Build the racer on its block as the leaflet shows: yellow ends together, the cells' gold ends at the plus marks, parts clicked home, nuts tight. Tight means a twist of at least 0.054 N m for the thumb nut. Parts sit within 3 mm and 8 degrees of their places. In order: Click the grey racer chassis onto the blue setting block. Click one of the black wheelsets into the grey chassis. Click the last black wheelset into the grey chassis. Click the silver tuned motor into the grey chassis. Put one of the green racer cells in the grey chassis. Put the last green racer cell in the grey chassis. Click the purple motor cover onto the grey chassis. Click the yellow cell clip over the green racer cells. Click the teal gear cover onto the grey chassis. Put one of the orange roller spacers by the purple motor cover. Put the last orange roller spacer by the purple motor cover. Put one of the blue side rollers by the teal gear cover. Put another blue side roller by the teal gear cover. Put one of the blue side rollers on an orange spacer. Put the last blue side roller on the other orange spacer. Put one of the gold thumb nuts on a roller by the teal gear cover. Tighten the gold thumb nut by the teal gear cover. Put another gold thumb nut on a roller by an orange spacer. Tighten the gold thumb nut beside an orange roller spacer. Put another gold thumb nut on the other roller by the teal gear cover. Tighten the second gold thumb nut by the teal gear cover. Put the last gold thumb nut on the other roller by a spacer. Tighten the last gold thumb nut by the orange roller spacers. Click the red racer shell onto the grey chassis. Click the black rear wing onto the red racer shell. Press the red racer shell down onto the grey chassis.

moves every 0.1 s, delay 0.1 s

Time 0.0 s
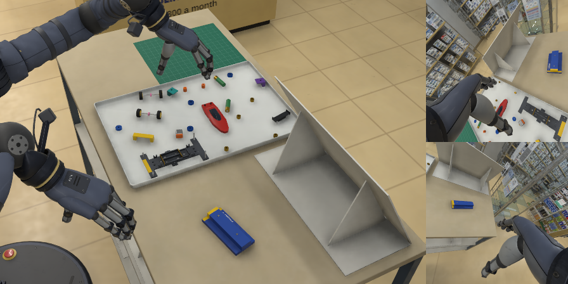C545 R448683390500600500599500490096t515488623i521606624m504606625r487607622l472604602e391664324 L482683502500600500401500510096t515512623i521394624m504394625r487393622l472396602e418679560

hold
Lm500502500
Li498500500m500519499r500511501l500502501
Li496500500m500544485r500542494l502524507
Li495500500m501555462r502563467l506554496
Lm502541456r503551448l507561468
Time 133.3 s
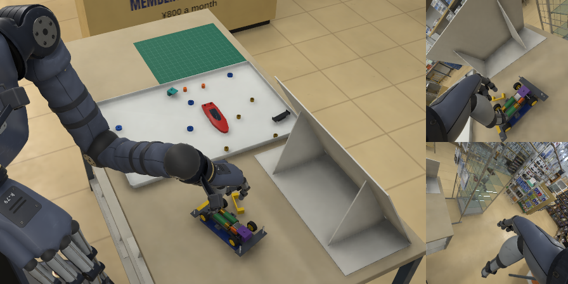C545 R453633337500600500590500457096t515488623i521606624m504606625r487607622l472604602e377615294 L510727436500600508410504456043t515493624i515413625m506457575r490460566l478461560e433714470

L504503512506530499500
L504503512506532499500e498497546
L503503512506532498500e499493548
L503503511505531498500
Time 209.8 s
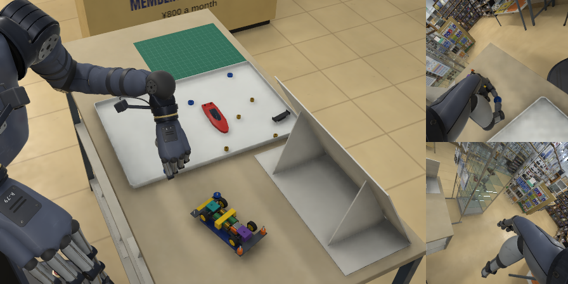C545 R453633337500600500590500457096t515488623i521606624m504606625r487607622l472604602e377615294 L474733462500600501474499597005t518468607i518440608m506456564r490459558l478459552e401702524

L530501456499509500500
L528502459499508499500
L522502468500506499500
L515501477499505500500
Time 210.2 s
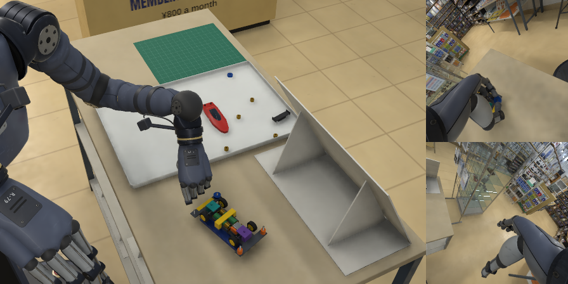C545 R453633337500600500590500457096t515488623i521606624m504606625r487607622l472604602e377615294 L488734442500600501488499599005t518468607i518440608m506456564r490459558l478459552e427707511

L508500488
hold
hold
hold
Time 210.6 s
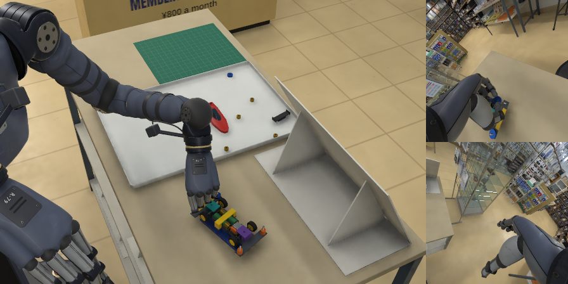C545 R453633337500600500590500457096t515488623i521606624m504606625r487607622l472604602e377615294 L490734439500600500490500600005t518468607i518440608m506456564r490459558l478459552e430707509

L500507500
L500514500
L500514501
L500511501500500499500
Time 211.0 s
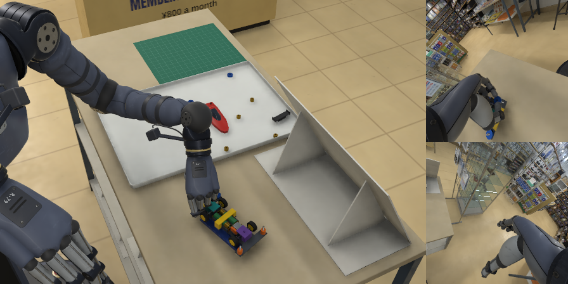C545 R453633337500600500590500457096t515488623i521606624m504606625r487607622l472604602e377615294 L490738440500600500490500599005t518468607i518440608m506456564r490459558l478459552e429707509

L500508500
L500506500
L500503500
hold
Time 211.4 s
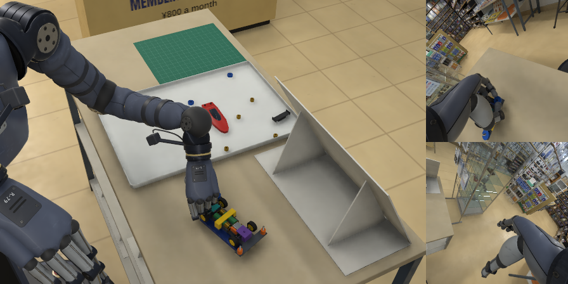C545 R453633337500600500590500457096t515488623i521606624m504606625r487607622l472604602e377615294 L490741440500600500490500599005t518468607i518440608m506456564r490459558l478459552e428708509

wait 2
L500504500
L500508500t500498499i501503499r500499500
L500507500t500499500i500501500
Lt500501500i500499500r500501500
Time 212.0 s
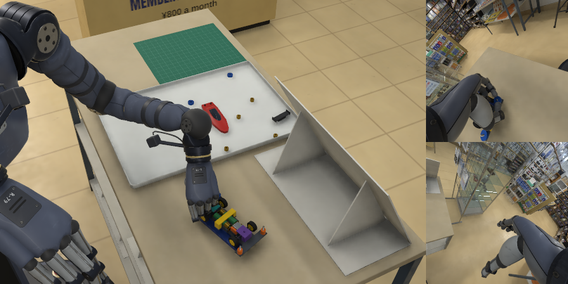C545 R453633337500600500590500457096t515488623i521606624m504606625r487607622l472604602e377615294 L490743439500600500490500599005t518468607i518440608m506456564r490458558l478459552e427708508

Lt500503500i499498500r500501500
Lt500504500i500496499
Li500497500
Li500497500m500501504r500500502l500500502
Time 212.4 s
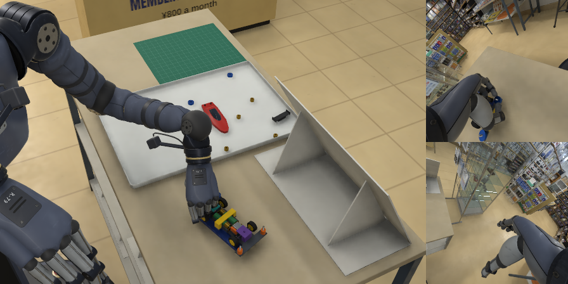C545 R453633337500600500590500457096t515488623i521606624m504606625r487607622l472604602e377615294 L490743439500600500490500599010t518471607i518437608m506456564r490459558l478459552e427708508

Lm500500506r500502503
Lm500500506r500501506l501503504
Lm500500505l500501503
Lm500500504
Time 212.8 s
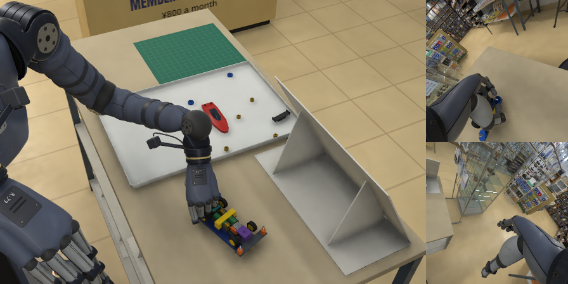C545 R453633337500600500590500457096t515488623i521606624m504606625r487607622l472604602e377615294 L490743439500600500490500599012t518472607i518434608m506456570r490460562l479460555e427708508

Lr500500502l500500502
Lr500500502
L500499500m500500501l501501503
L500491500e502501498
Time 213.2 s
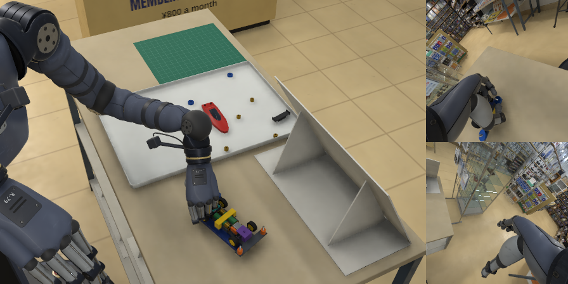C545 R453633337500600500590500457096t515488623i521606624m504606625r487607622l472604602e377615294 L490743439500600500490500599012t518472607i518434608m506456574r490460565l478461558e427708508

L500482503t499503500i499497500e503499501
L499477514
L498478528
L497486541500499501500i500499500
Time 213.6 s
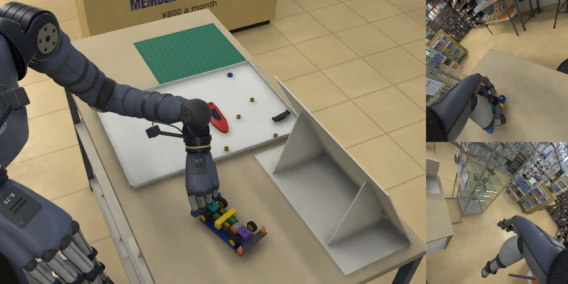C545 R453633336500600500590500457096t515488623i521606624m504606625r487607622l472604602e377615294 L490734445501600500490500599016t517475607i517432608m506456574r490460566l479461560e427706513

L497494549
L497497552e480488525
L497498552500499500500
L497499551
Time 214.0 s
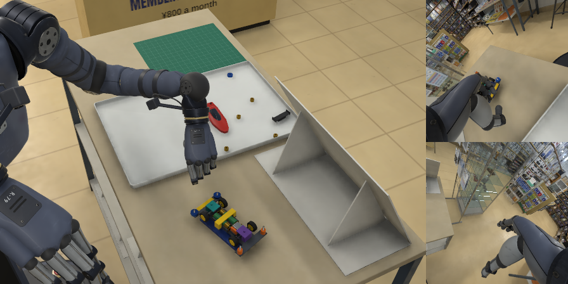C545 R453633337500600500591500457096t515488623i521606624m504606625r487607622l472604602e377615294 L488732465500600499489501599016t517475607i517431608m506456574r490460566l479461560e422702522

L498500551
L498501552501499500500
L497502552
L497504552500499501500
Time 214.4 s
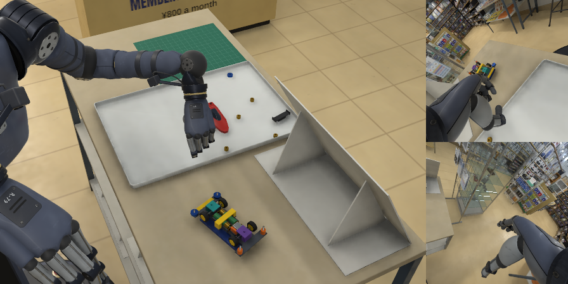C545 R453633337500600500590500457096t515488623i521606624m504606625r487607622l472604602e377615294 L487732490501600500487500599016t517475607i517431608m506456574r490460566l479461560e412695531

L497505552500499501500
L497505551501499500500
L497506551501499500500
L498507551
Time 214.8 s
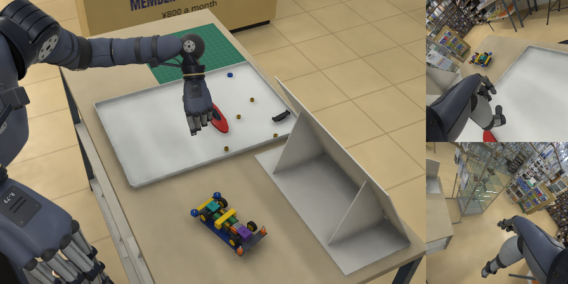C545 R453633337500600500590500457096t515488623i521606624m504606625r487607622l472604602e377615294 L486735512500600499485501599016t517475607i517431608m506456574r490460566l479461560e408691535

L498507551501499500500
L497507551
L497508551501499501500
L498509549
